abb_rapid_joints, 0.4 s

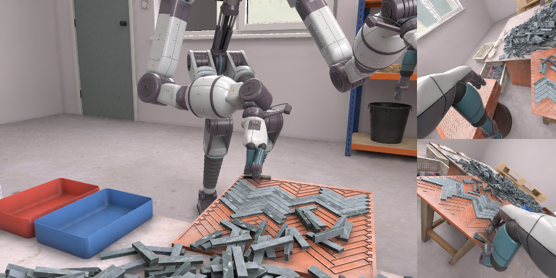R joints 35 18 -31 108 -23 -78 67, 610 -149 13, 6 -3 -100, 86 -50 7, 13, tips 24 35 133, 26 81 135, 9 54 93. L joints 61 19 -17 104 14 -86 20, 806 195 247, 0 0 -100, -100 0 0, 119, tips 21 14 152, 30 -130 154, 6 -130 154. Torso joints 251. Camera 1502 -566 357, -93 29 -23, 29 96 0
T_ROB_R: MoveAbsJ [34.8,18.1,-30.8,107.9,-23.2,-77.8,66.7], vmax, fine, tool0;
T_ROB_R: g_MoveTo 12.7;
T_ROB_R: Set_thumb [23.8,34.8,133.2];
T_ROB_R: Set_index [25.9,81.4,135.2];
T_ROB_R: Set_middle [8.6,54.5,92.8];
T_ROB_L: MoveAbsJ [61.2,19.2,-16.7,104.4,13.9,-85.7,20.2], vmax, fine, tool0;
T_ROB_L: g_MoveTo 119.0;
T_ROB_L: Set_thumb [21.4,13.5,151.9];
T_ROB_L: Set_index [29.9,-129.6,153.6];
T_ROB_L: Set_middle [5.8,-130.1,154.5];
Set_torso [250.6];

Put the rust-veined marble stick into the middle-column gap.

T_ROB_R: MoveAbsJ [34.6,18.3,-31.0,107.6,-23.6,-76.9,66.9], vmax, fine, tool0;
T_ROB_R: g_MoveTo 11.6;
T_ROB_R: Set_thumb [23.8,36.3,133.2];
T_ROB_R: Set_index [25.9,79.9,135.2];
T_ROB_R: Set_middle [8.6,54.5,93.0];
